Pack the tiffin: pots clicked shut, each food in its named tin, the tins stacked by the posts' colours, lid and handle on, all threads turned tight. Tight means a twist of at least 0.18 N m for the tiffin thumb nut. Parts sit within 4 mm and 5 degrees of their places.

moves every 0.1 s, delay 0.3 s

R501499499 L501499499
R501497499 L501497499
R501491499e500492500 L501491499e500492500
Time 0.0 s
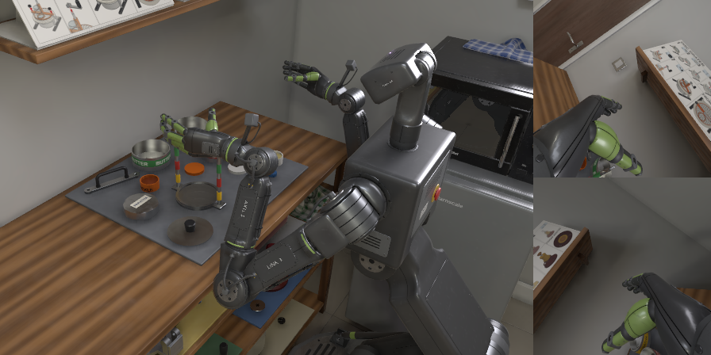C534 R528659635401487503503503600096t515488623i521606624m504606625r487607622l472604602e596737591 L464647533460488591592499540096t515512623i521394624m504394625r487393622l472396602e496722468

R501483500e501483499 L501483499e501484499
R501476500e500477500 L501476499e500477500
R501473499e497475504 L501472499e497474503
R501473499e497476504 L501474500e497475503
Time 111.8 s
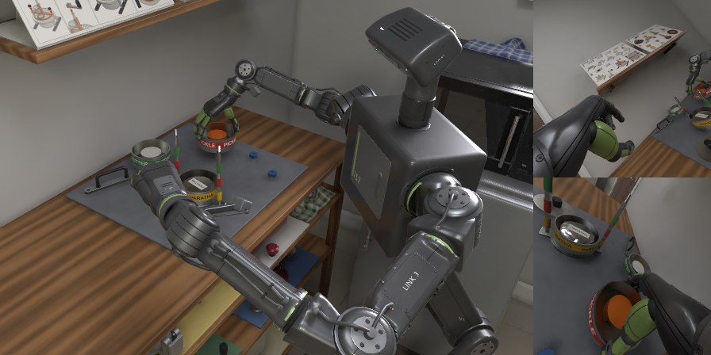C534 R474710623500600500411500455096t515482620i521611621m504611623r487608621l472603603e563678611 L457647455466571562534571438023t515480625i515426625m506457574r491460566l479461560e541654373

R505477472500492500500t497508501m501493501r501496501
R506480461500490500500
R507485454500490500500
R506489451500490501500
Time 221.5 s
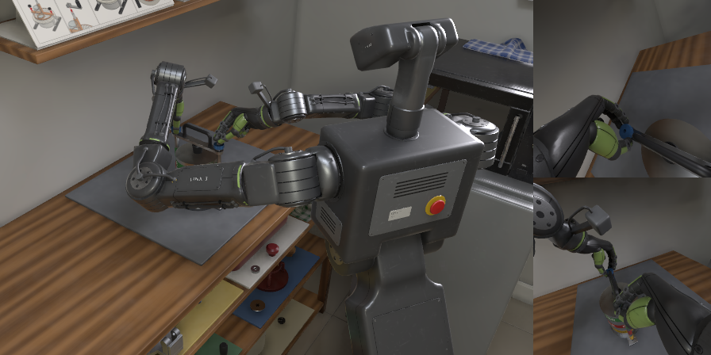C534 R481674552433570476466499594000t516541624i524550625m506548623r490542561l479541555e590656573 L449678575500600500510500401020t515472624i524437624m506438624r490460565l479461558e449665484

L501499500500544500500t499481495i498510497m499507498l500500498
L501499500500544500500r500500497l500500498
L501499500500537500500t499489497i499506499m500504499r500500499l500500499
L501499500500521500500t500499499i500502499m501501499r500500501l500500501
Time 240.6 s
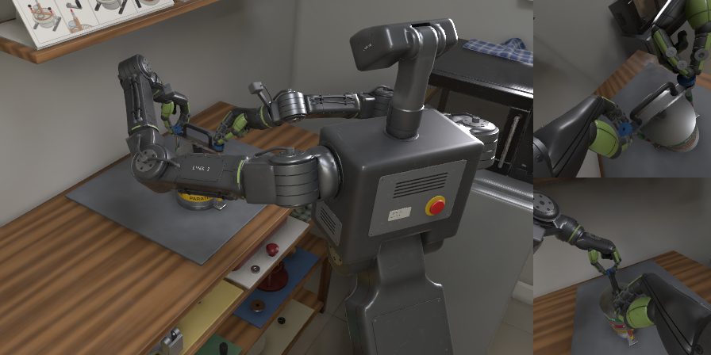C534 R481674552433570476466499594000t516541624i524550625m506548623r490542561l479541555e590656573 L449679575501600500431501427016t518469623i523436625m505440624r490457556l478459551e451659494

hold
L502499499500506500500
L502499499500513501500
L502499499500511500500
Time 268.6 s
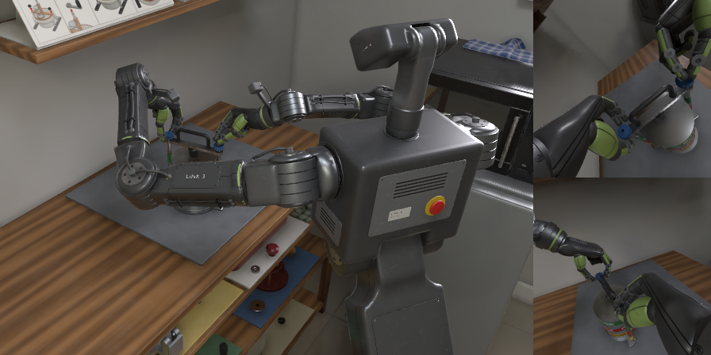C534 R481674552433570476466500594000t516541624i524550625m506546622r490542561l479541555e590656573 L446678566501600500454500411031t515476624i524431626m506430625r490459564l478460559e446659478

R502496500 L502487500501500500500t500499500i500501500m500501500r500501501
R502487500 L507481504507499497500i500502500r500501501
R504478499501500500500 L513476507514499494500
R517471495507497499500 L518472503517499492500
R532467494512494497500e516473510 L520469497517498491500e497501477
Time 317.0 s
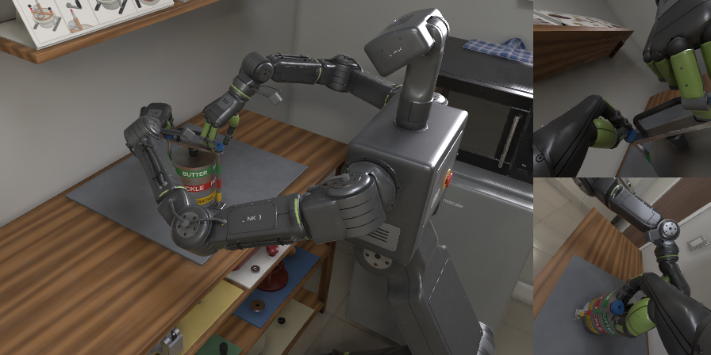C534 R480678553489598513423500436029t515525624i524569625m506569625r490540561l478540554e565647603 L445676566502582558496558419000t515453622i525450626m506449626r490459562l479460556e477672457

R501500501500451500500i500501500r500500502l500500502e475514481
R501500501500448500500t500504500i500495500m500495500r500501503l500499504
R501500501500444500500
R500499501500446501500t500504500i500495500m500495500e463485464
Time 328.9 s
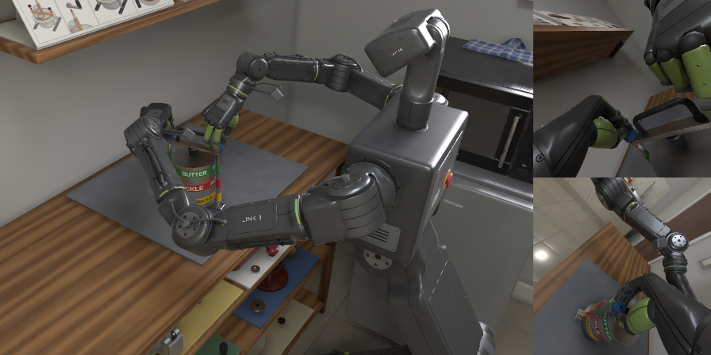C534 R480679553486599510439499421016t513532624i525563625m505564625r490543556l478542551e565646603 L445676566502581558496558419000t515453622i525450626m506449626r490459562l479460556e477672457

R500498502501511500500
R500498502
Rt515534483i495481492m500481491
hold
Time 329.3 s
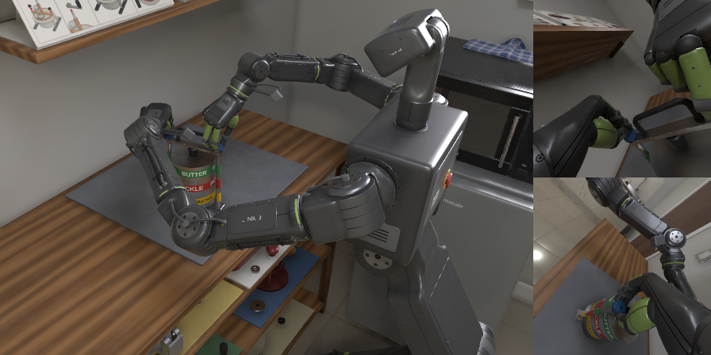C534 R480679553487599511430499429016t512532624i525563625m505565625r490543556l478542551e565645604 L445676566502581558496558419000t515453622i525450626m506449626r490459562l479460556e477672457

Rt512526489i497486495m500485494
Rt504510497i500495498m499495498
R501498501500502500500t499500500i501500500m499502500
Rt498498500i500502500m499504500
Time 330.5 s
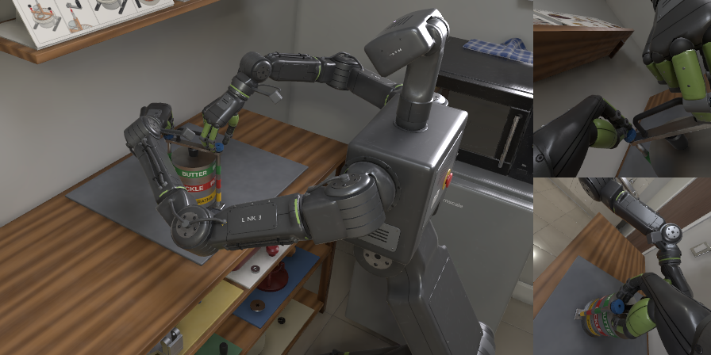C534 R480678554488599512428499430032t514523624i524571625m506571625r490541562l479540556e565645604 L445676566502582558496558419000t515453622i525450626m506449626r490459562l479460556e477672457

hold
hold
Rr500500501
hold
R501500499
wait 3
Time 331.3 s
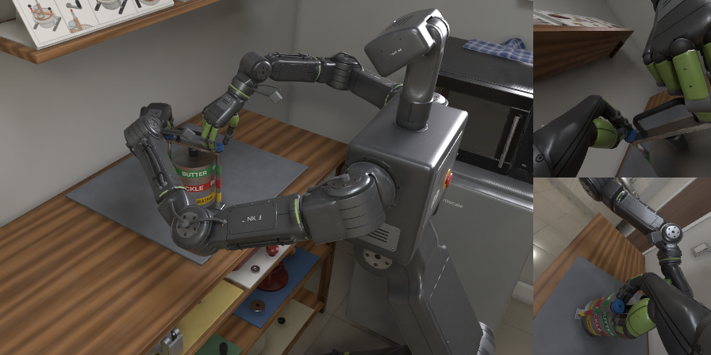C534 R480678554488599512428499430031t514523624i524570625m506570625r490541566l478539559e565645604 L445676566502582558496558419000t515453622i525450626m506449626r490459562l479460556e477672457

R500500499
R500500498501497500500
R501500498501481500500
R501499500500464500500
R501499501500454500500
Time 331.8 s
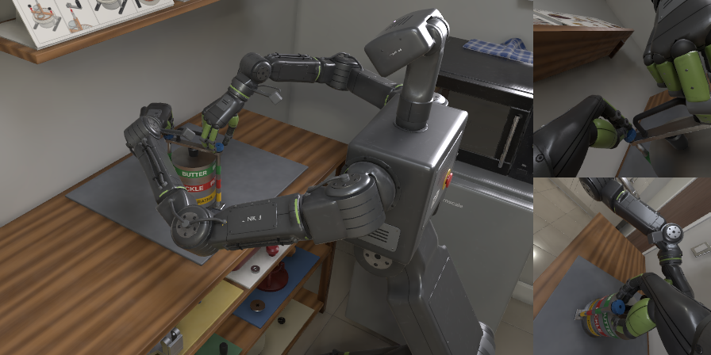C534 R480679553487598512432500426031t514523624i524570625m506570625r490541566l478539559e565645604 L445676566502582558496558419000t515453622i525450626m506449626r490459562l479460556e477672457

R501500501500450500500t501502500i500498500m500498500
R501500501500448500500t501504500i500495500m500495500
R500499501500448500500t501504500
R501499500500463501500t500504500i500495500m500495500e473489474
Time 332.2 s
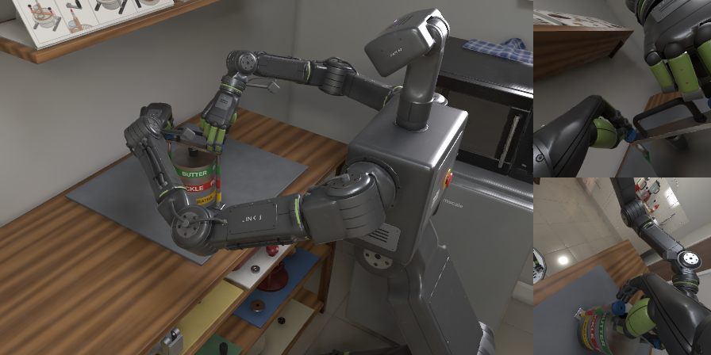C534 R480679553483599502485500401031t514524624i524570625m506569625r490541566l478539559e557649598 L445676566502582558496558419000t515453622i525450626m506449626r490459562l479460556e477672457

R501499500501484501500t500503500i500495500m500495500
Rt499499500i500495500m500495500
Rt499501500i500499500m500499500
R501499500500505500500t501516496i499493498m499493497r500500498l501500499
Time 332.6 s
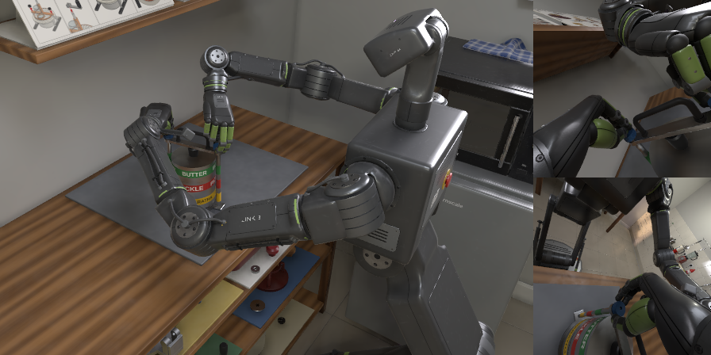C534 R480679553484598493537499407022t516527624i524564625m506564625r490541566l478539559e547646589 L445676566503581558496558419000t515453622i525450626m506449626r490459562l479460556e477672457

R501500500500512500500t503530489i498487495m499488494r500500497l501500497
R501499500500517500500t504536484i497483493m499483491
R501499500500518500500t504534485r500500497
R501499499500517500500t505534485i496483493m499482491r500500497l500500498
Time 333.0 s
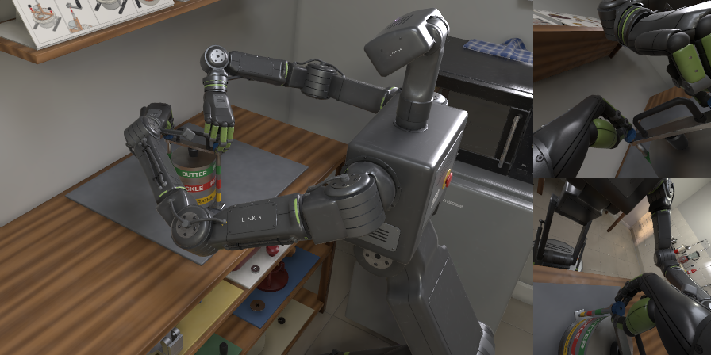C534 R480679553483598495529500404018t515529624i524562625m506563625r490541564l479539558e548647590 L445676566503581558496558419000t515453622i525450626m506449626r490459562l479460556e477672457

R501498499500517500500l500500498
R500498499500518500500t508534485r500500497l500501498
R500498499500518501500t510534485l501501498
R500498500500518501500t512534485r500501497l500501498e512498510
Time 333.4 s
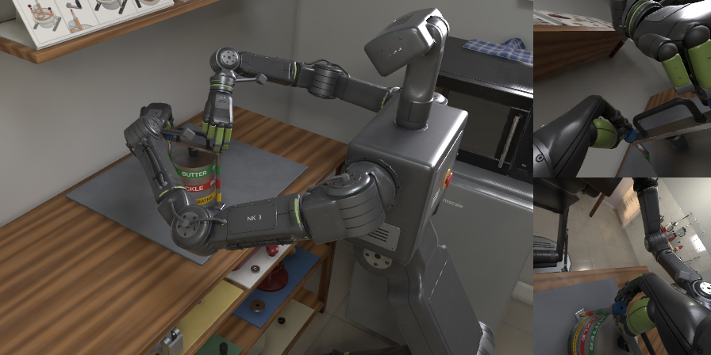C534 R480679553483599499504500400016t511530624i524561625m504562625r490540561l479539555e554648595 L445676566502582558496558419000t515453622i525450626m506449626r490459562l479460556e477672456

R499498501500518501500
R499498501500518501500t515534485m502481491r500501498l500501498
R499498501500518501500
R499498502500514500500t517534485i497486495r499501498
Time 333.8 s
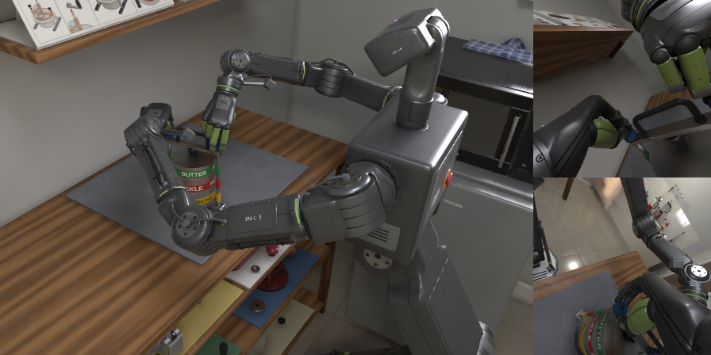C534 R481679552483599504475500403015t507531623i524559624m504563625r490541558l479541553e559648599 L445676566502581558496558419000t515453622i525450626m506449626r490459562l479460556e477672457

hold
Rt519535484m497479490r499501499
R499498502501502501500
Rt521535484i497486494l500500499
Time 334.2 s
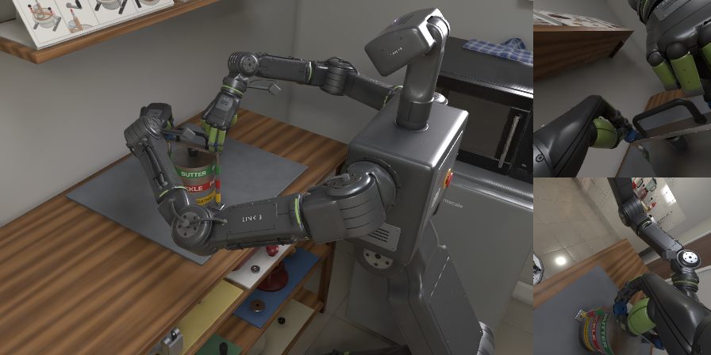C534 R481679552485599505462499407015t506531623i524558624m508564625r490542556l479541551e561648601 L445676566502581558496558419000t515453622i525450626m506449626r490459562l479460556e477672457

hold
Rt515527490i497489496m501484493
R500498503t505510498i498496499m501494498l500500501
Rt499499500i499501500m500501500
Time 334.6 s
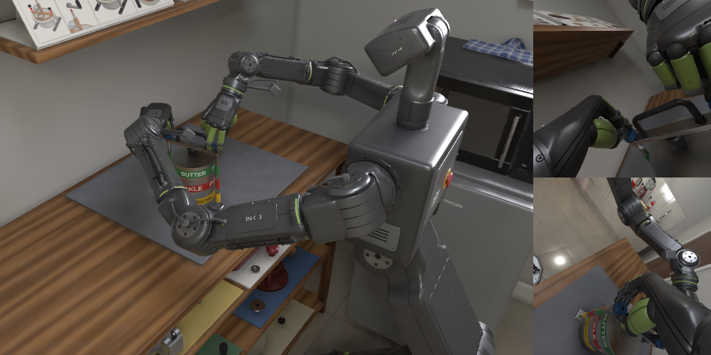C534 R480679552484599506462499408015t508531623i525558624m504564625r490542556l478542551e561648601 L445676566502581558496558419000t515453622i525450626m506449626r490459562l479460556e477672457

Rt499497500i499503500m499503500
Rt500495500i500505500m499504500
Rt505492500i500509500m501506499r501498503l501499503
Rt507495501i499509500m502506499r501498507
Rt507498501i499508500m502501500r500500505l501498505
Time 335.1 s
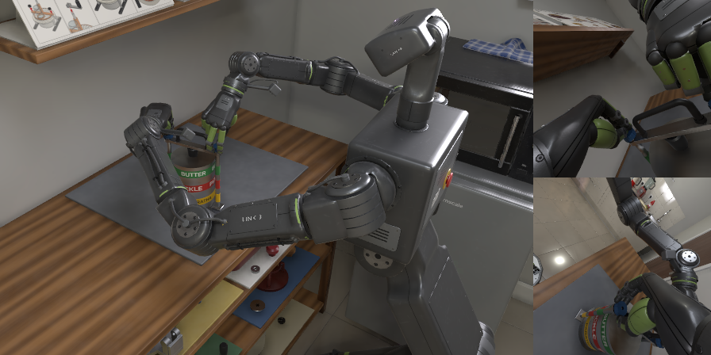C534 R481679552484599506461499408021t506529623i525562625m504568626r489543556l478542551e562648601 L445676566502582558496558419000t515453622i525450626m506449626r490459562l479460556e477672457

Ri499502500r500500503l500500503
Rt502501500i499499500m501497500r500500502l500500503
Rr500500502l500500502
Rt501500500r500500502
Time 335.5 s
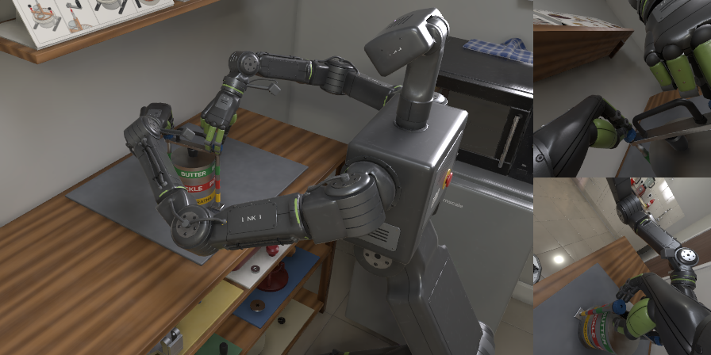C534 R480679553484598506460499408034t513523624i524572625m505572625r490541562l479540556e562648601 L445676566503582558496558419000t515453622i525450626m506449626r490459562l479460556e477672457

Rr500500502l500500501
Rl500500501
R500499499
R499499498500496500500r500499501
R499499499501478500500l501499501
R500499501501459500500t500504500i500497500m500495500
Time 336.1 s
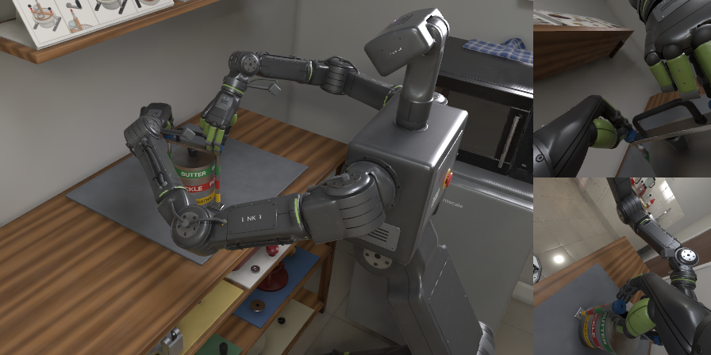C534 R480679553484598506460500408031t515524624i523570625m506570625r490541565l478540559e562648601 L445676566502582558496558419000t515453622i525450626m506449626r490459562l479460556e477672457

R500500501500450500500
R501500500500451500500t500504500i500496500m500495500e463491466
R501499499500469500500t500504500i500496500m500501500
R501499500500489500500t500504500m500501500
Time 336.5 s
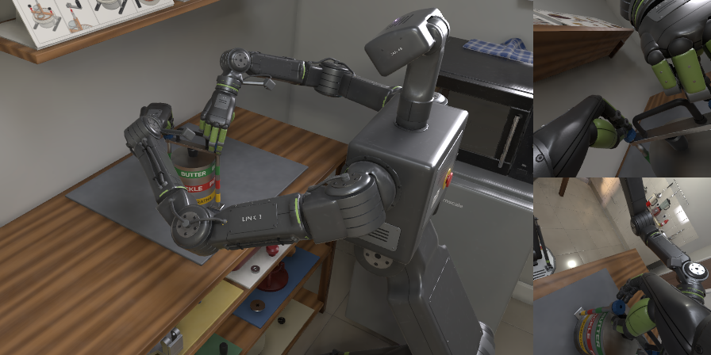C534 R480679553482598500500500400028t515525624i523569625m506568625r490540566l479539560e552648593 L445676566502582558496558419000t515453622i525450626m506449626r490459562l479460556e477672456

R502499501t500499500i500496500
R502499500500501500500t501505499i500498500m500497499
R501499499500507500500t502519494i499491497m500490496r500501498l500500498
R501499499500514500500t504532487i498486495m499484494r500500497
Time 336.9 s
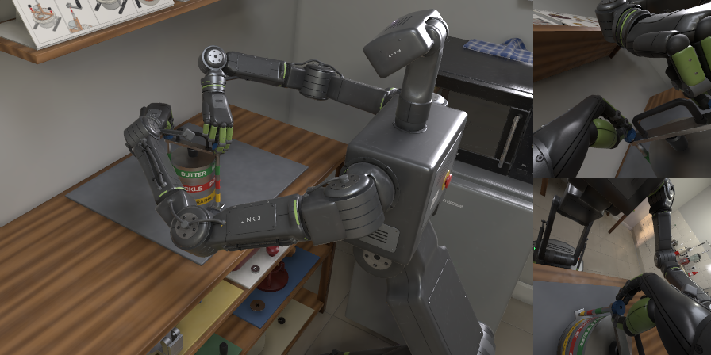C534 R479679553484598493537500407023t515528625i523565625m506567625r490540566l479539560e546646588 L445676566503582558496558419000t515453622i525450626m506449626r490459562l479460556e477672457

R502499500500517500500t504535484i498484494m499484493r500500497l501500497
R501498499500518500500i498484494m499484493r500500497
R501498499500518500500r500500497l501501497e513500512
R501498499500517500500t507533486m500483493r500500497
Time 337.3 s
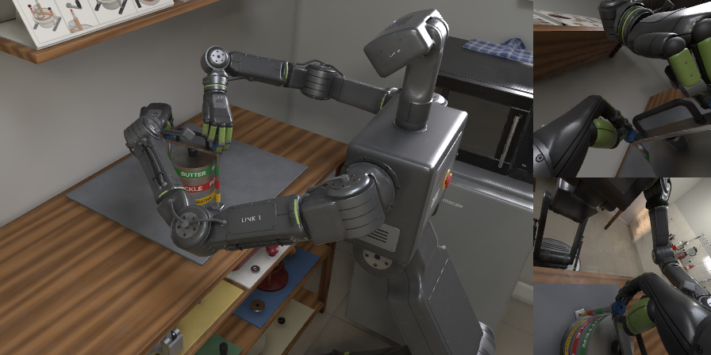C534 R480679553483598496524500403018t514530624i523563625m506564625r490540564l479539558e550648591 L445676566503582558496558419000t515453622i525450626m506449626r490459562l479460556e477672456

R501498499500517501500r500500497l500500498
R501498499500518501500r500500497l500500498
R500498499500518500500t511532485l500500498
R500498499500518500500
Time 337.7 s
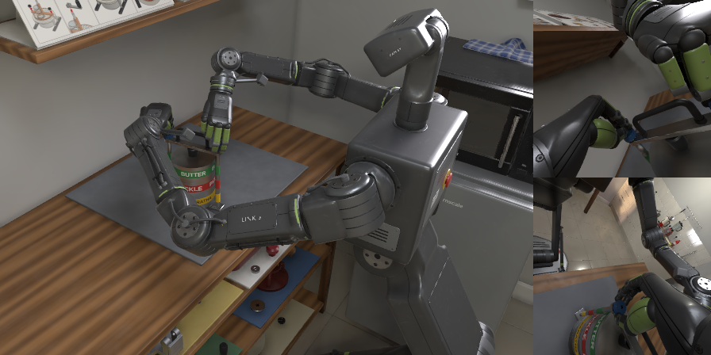C534 R480679553483599500498500400016t511532623i525562624m506564625r490540560l479540555e555648596 L445676566502582558496558419000t515453622i525450626m506449626r490459562l479460556e477672456

R500498500500518501500t513532485m499482491r499501498l500501498
R499498500500517501500
R499498501500511500500t516532485m499480491e505494504
Rr500502499l500501499
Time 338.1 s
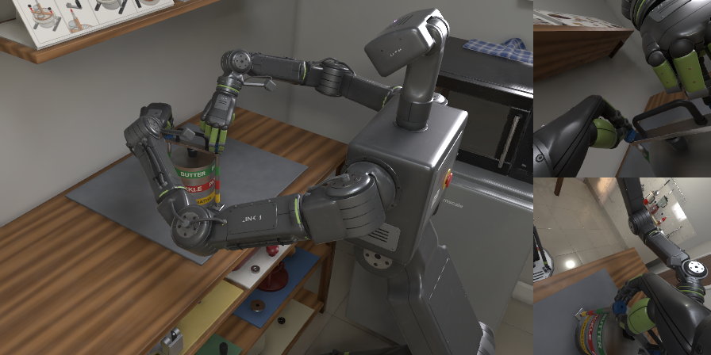C534 R480679552484599504473500404015t508532623i525561624m506565625r491540558l479540553e560648600 L445676566502582558496558419000t515453622i525450626m506449626r490459562l479460556e477672457

hold
Rt518532485m499479490
Rt514525491i497490496m499484493
Rt505509498i499497499m499494498
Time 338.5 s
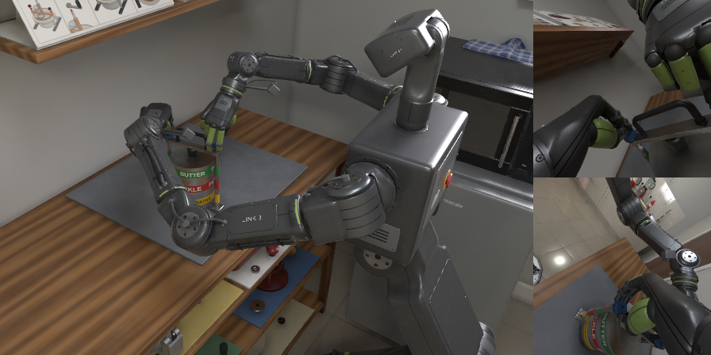C534 R480679552484599506462499408015t508533623i526560624m507566625r490542556l478542551e561647601 L445676566502581558496558419000t515453622i525450626m506449626r490459562l479460556e477672457

Rt499499500i500501500m499501500r500499500
Rt500497500i500503500m500503500
Rt500495500i500505500m500504500
Rt504491500i500507500m500505499r500499504l501498503
Rt506494501i499507501m500503500l500498505
Rt506496501i498507501m500499500r500499507l500499504
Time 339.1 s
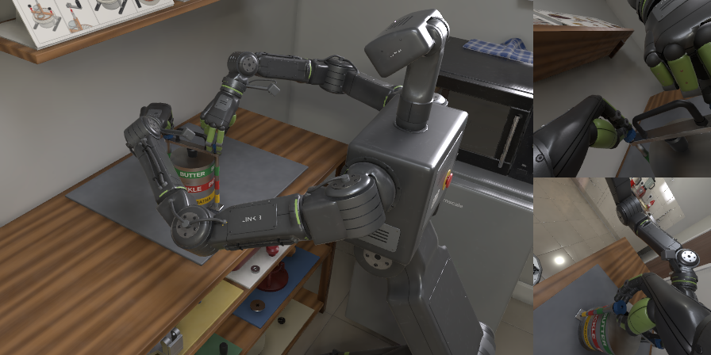C534 R480679552484599506461499408021t507531623i527564624m507569626r490542556l478542551e561647601 L445676566502582558496558419000t515453622i525450626m506449626r490459562l479460556e477672457

Ri497501501l500500502
Rt502500501r500500504l500500502
Ri499497500r500500502
Rr500500502
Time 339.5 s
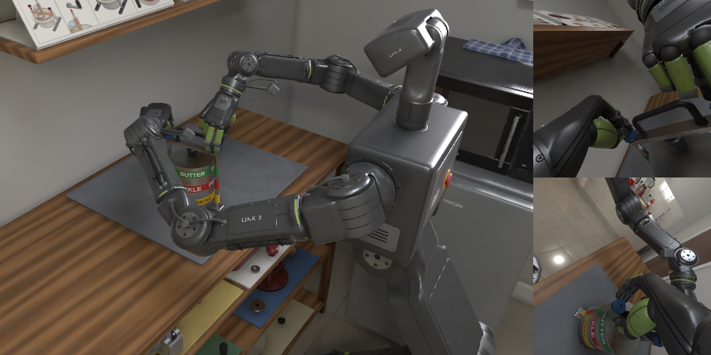C534 R479679552484599506460499408033t513523624i525572625m507571625r490540562l478540555e561647601 L445676566502582558496558419000t515453622i525450626m506449626r490459562l479460556e477672457

Rr500500502l501500502
R501498500t501498500i500502500m500502500
R501493500 L501499499
R501487500i500502500l500500501 L501493499
R501480499l500500501 L502484500
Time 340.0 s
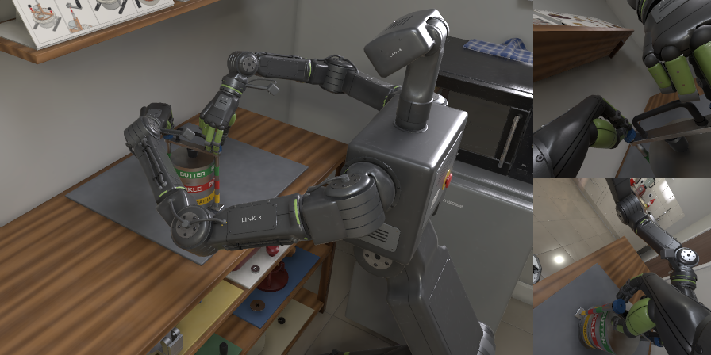C534 R480679552484599506461500408032t514523625i524570625m507571625r490540566l479539558e561646601 L445676566502582558496558419000t515453622i525450626m506449626r490459562l479460556e477672457

R500474500t500495500i500505500m500505500 L502477496501500500500t501500500i499502499m500502498
R492469507495502502500t500488500i500512500m500512500 L503477478503497500500t500508502i500494501m501494500r500501501l500500501
R484468515489505503500 L505480459504493500500t500525503i502478502m501481501r500500502l500500502
R480475526486506503500 L505486447505491500500t500530503i501469501m500470501l500501503
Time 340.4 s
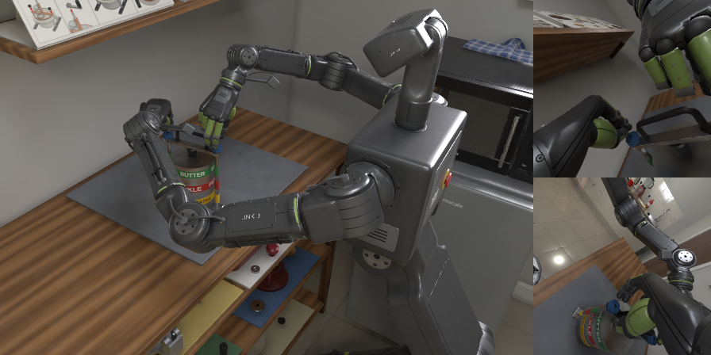C534 R479671553484599506460500408037t515521625i524573625m507573625r490540566l479539559e560643601 L445671566503582558496558418000t515454623i525450626m506450625r490459562l479460556e476669456

R481484534485506504500 L503491444506491500500t500530500i501475499m500477500r500500502e506508441
R490493541485507505500i500501500 L502496445505492501500i498484498m500483499e510505442
R502498545485507506500 L502498446505493501500i497494498r500501501e514503444
R515502544486507506500 L502501446504493500500i498497499r500501501
